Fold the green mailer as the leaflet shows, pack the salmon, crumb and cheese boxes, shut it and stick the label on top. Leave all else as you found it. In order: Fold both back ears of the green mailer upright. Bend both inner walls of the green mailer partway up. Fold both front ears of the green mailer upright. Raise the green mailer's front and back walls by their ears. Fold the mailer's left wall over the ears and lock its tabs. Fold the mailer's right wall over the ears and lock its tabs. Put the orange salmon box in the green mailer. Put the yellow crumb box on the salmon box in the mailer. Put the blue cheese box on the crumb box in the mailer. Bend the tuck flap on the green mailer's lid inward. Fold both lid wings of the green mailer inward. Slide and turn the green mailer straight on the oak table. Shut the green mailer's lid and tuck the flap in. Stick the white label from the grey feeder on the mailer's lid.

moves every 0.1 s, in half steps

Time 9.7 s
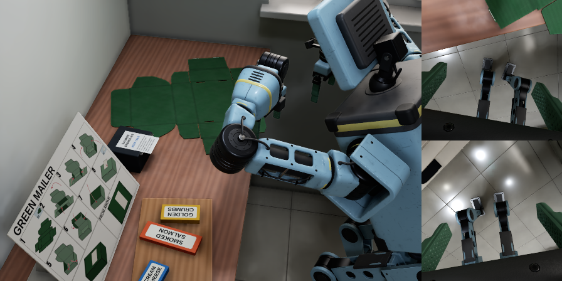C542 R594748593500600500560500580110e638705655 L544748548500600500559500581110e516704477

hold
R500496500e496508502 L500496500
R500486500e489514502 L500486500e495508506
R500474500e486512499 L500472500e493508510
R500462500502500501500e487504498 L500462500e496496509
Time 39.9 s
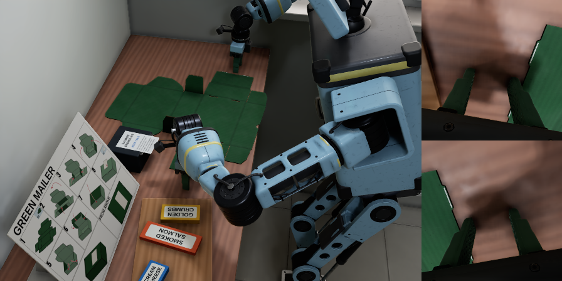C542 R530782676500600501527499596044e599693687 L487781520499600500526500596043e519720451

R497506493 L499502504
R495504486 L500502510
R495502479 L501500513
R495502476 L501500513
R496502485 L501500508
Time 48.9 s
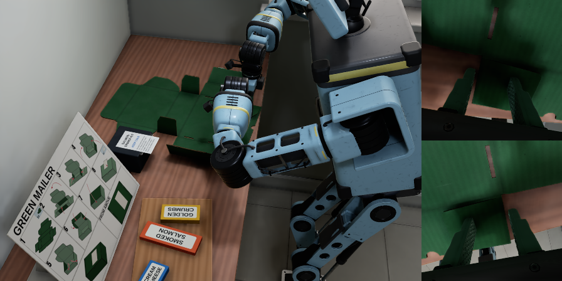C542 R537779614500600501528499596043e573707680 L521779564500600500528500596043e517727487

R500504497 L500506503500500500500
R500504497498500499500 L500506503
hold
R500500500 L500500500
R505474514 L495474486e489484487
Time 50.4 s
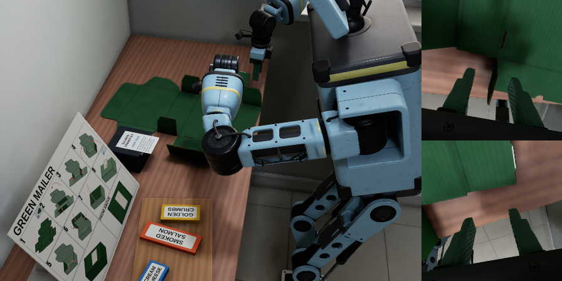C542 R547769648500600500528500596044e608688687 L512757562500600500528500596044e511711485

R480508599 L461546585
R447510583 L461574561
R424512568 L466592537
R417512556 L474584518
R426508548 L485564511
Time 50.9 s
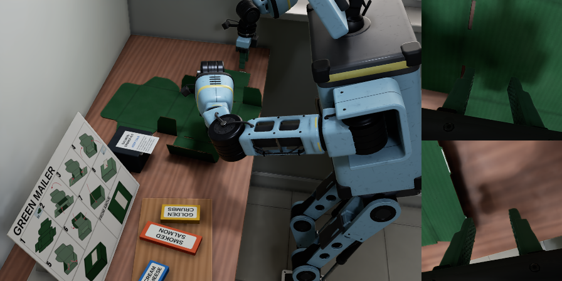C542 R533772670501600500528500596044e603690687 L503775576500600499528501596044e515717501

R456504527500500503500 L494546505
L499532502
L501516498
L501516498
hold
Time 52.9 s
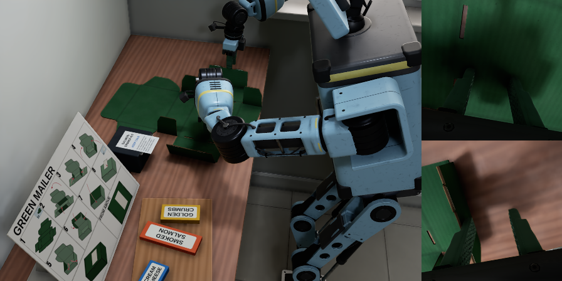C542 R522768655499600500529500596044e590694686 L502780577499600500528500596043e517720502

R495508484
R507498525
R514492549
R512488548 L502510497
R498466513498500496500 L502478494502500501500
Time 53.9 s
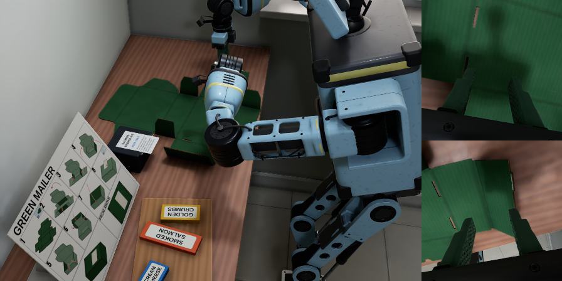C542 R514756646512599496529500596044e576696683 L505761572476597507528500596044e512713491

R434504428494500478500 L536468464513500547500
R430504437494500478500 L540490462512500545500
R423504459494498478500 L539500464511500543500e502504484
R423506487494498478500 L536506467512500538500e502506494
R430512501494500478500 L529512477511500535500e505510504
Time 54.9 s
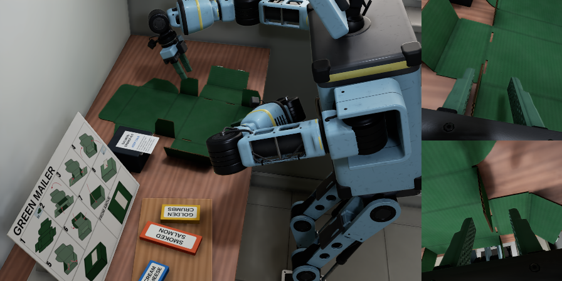C542 R482763635546588486529500596044e533703648 L518764560419554524528500596044e514719489

R496558505501500498500 L499548502510500537500
R498546503 L499538502509500529500
R499524502 L500518500
L501504498500500503500
hold
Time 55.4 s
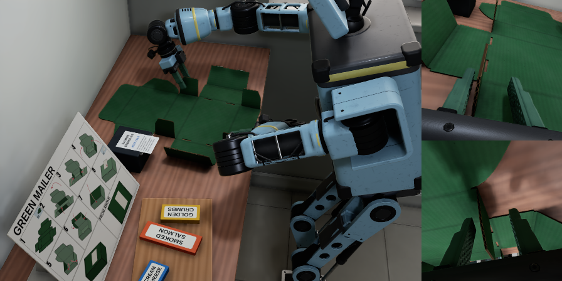C542 R482772636546588487528500596044e531707643 L518772560410535526528500596044e517725493

hold
R500502500
hold
R500502500
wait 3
R497500488500502500460 L489500487500502500460e498508472
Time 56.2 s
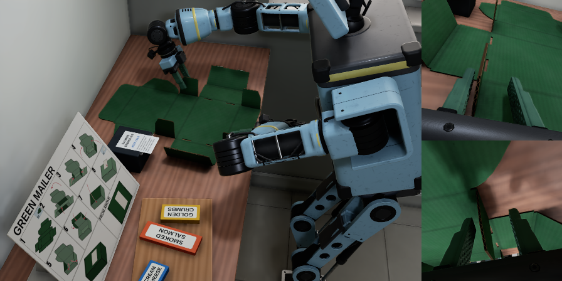C542 R482772636546588487528500596044e531707643 L518772560410535526528500596044e517725493

R492500477500504500460 L482502477500504500460e496512450
R494498481500502500460 L488502479500502500466e498508462
R497498493500502500473
hold
R502504504500500500500
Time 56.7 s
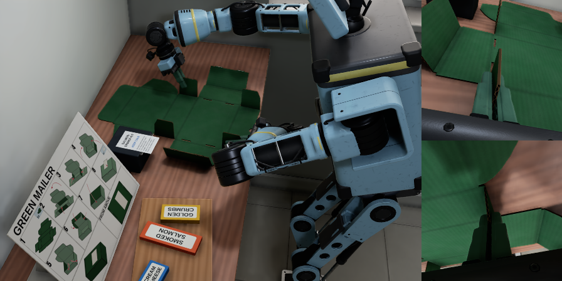C542 R481772632546588486530500595003e530707642 L516772556411535528530500596003e517727486

R500502503
hold
hold
L494500501494500481500
L488496503487500463500
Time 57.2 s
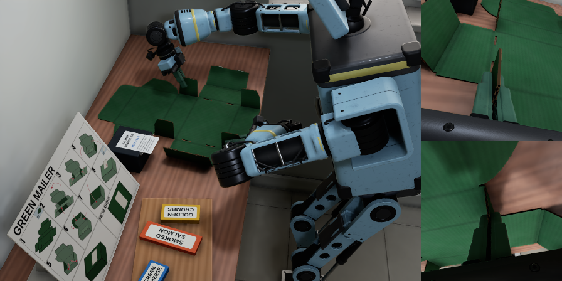C542 R481772632546588485530500595002e531707642 L516772557412540527530500595002e517726485

L485496504486500455500e484470471
L485498504486498455500e485470477
L485498504486498455500e486472478
R502502501500500500500 L486500502486498455500e488476482
R504498501503500510500 L488502503486498461500
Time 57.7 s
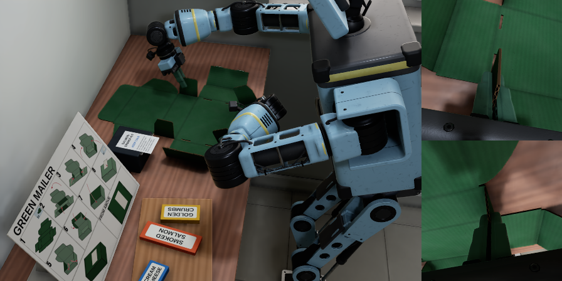C542 R481772632545588486530500595002e531707643 L511771558439577519530500595002e513719478

R507492500508500520500 L490502503489498467500
R510488500510502527500e548482574 L490502503489498470500
R514486498509502531500 L490504503489500467500
R515484496510500537500 L489504502487500463500
R518484496512500541500 L488506503486498458500
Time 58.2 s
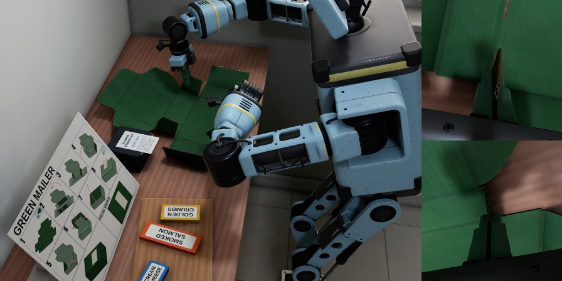C542 R484769632518598495530500595002e543704661 L508771559465593511530500595002e512716477

R521484495514500545500 L488506503486498455500
R524486495514500545500 L488508503484498454500e497490525
R525490493514500545500 L488508503484500454500
R525492493513500547500 L488508503486500455500
R526496492514498545500 L489512505484498457500
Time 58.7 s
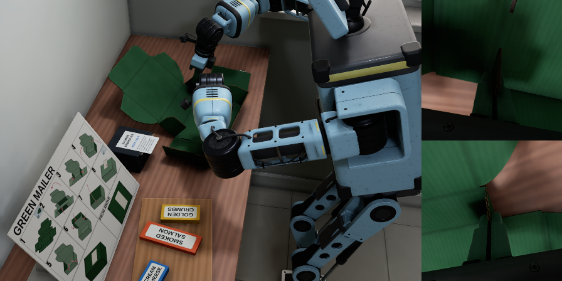C542 R490766630475596509531500595002e560702674 L504774560507600498530500595002e511715484

R526498492514498545500 L491512506486498458500
R526500492514498545500 L490512503486500458500
R526502492513498544500 L493510503491500469500
R525504493513498544500e532516511 L498504503496498485500
R525508493514498545500e525522503 L499500502
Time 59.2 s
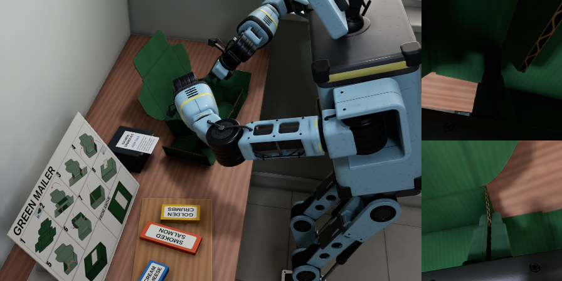C542 R497766628437575520531500595002e571705679 L503776560534594489530500595002e514716495

R523510492514500545500
R522514494516500543500 L499500502500500500500
R519516494514500542500
R515514496511500533500
hold
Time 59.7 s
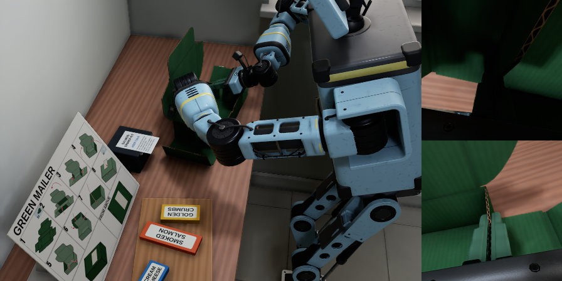C542 R502768626415545527530500595002e575715678 L503776560533594489530500595002e514716496

hold
R500506500500500500500 L500500500
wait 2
L500500500501500498540
L500500500501500498540
L500498500500500500540
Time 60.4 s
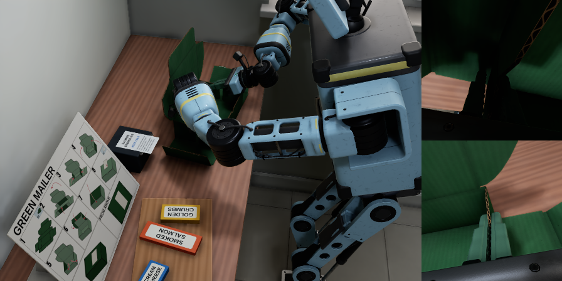C542 R502768626415545527530500595002e575716678 L503776560534594490530500595023e514716496

L500498500500500500540
R499506502 L500500500500500500527
hold
hold
hold
L494480501503500510500
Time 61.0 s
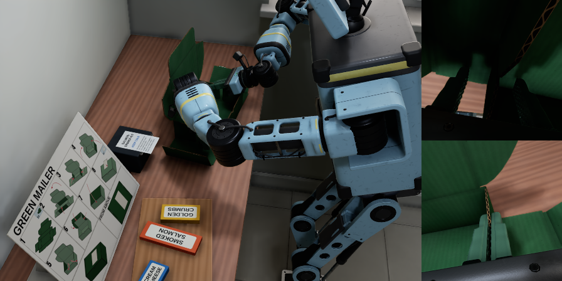C542 R502768626415545527530500595002e575716678 L503776560533594490530500595058e514716495

L488446503507500525500
L479420502512500538500e477450454
L475416494514498545500
L467434467517498544500
L459468434519498538500
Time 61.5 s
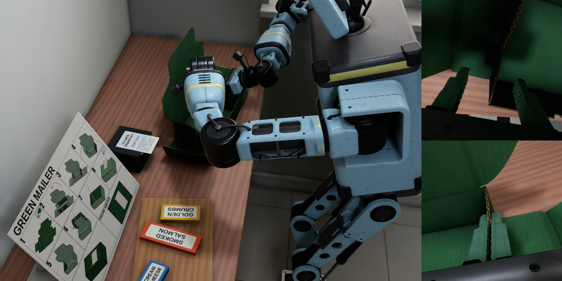C542 R502768626415545527530500595002e575716678 L498759560504600499529500596058e509706482

L454494410519498531500
L454502403519498528500
L453502402518498530500e530502369
L454504403518498530500e541502374
L457510410519498528500e552508384
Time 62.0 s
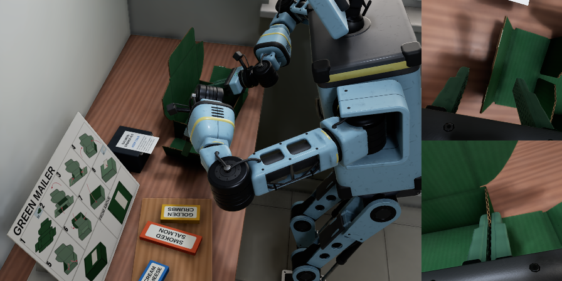C542 R502768626415545527530500595002e575716678 L485758532471594518529491595058e515707447

L459522416518498526500
L470540439514498518500
L487558471510498507500
L496554492504500501500
R498506503 L498528499503500500500
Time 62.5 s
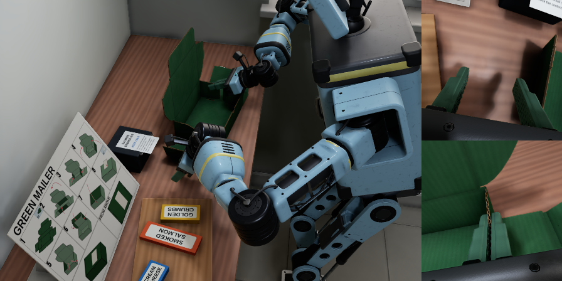C542 R502768625415545527530500595002e575716678 L479768519459587528529483594058e526713431

hold
hold
hold
R497508500506500499500 L499528512500502500500
R496512499510500497500 L500550524500504500500
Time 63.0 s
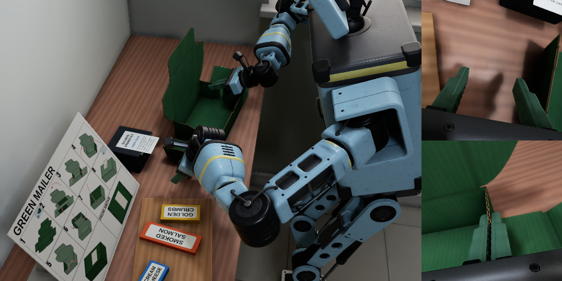C542 R502768625415545527530500595002e575716678 L479769519459586529529482594058e526714432

L508544543e486524537
R497512500 L515518558500502500500
L519506558
L515500548
L511494535
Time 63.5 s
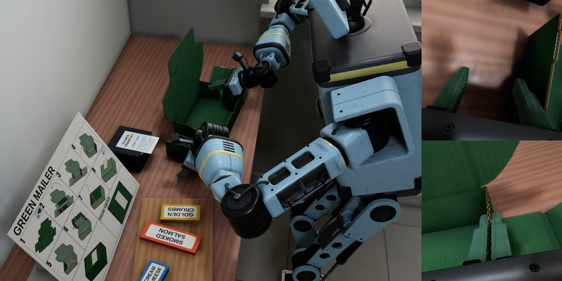C542 R502768625415545528530497595002e574716677 L482777533460587530531483593057e522720442

L508484526
L508470523
L508458526497500500500
L511452533493502503500e474476536
L514450542488502503500e468472551
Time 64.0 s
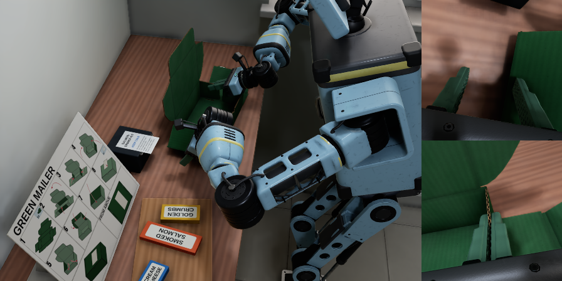C542 R502768625415545528530497595002e574716677 L485768539459587527531485594057e518717448

L515456548484500505500e466476567
L519464553484500505500e471480575
L519476558486500505500e477484580
L520486561489500502500
L520498561
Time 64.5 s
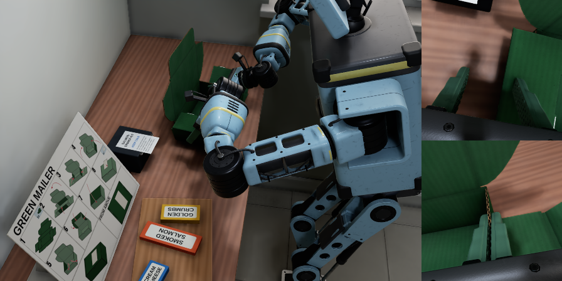C542 R502768625415545528530497595002e574716677 L489760553455588516532499595057e511712468

L519512558497500500500
L515530548
L510546537
L502562514
L496574492
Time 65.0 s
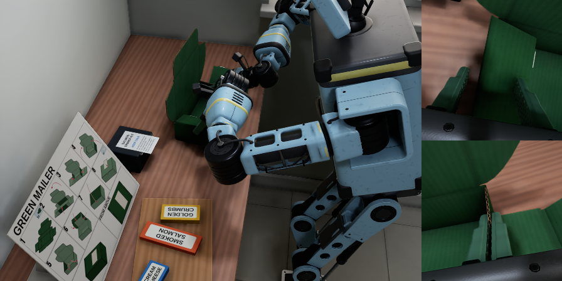C542 R503768625417547528530497595003e574716677 L493763565454587517532498595058e512716479

L493572483
hold
R494504501500500500500 L494504501498500499500
hold
hold
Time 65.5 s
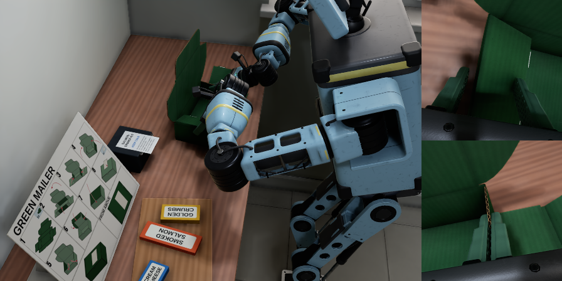C542 R503769625418551527531498595002e574716678 L494764566455586525533490594057e513719477

hold
hold
L498500499
hold
L500500500500500500488
